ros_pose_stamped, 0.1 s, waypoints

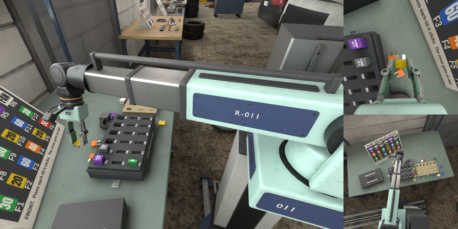R 68 -685 86, 30 4 -95, 12 -99 -1, 28. Base. Camera 379 -245 537, -75 -23 -62, -30 96 0
pose: {position: {x: 0.0675, y: -0.6846, z: 0.0860}, orientation: {x: -0.987, y: -0.057, z: -0.151, w: 0.012}}
gripper: {position: 0.0284}
base: {forward: 0.0000, left: 0.0000, turn_left: 0.000}

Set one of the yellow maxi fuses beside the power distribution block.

pose: {position: {x: 0.0781, y: -0.7070, z: 0.0305}, orientation: {x: -0.987, y: -0.028, z: -0.157, w: 0.003}}
gripper: {position: 0.0250}
base: {forward: 0.0000, left: 0.0001, turn_left: 0.000}
